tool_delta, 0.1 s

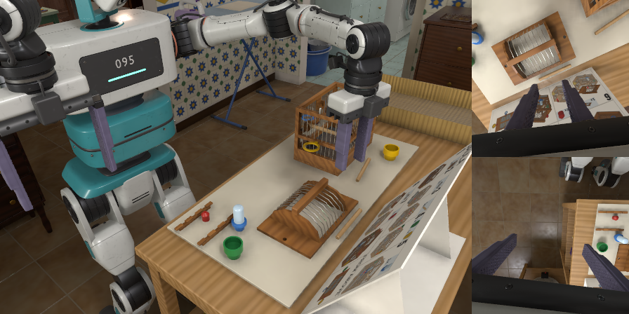R -285 350 481, 0 100 0, 74 0 67, 128. L 227 470 681, 0 100 0, 84 0 54, 46. Base. Camera 670, -3 55 83, 100 5 0

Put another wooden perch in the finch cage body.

R500500500 L494506558500500486529 B500500500
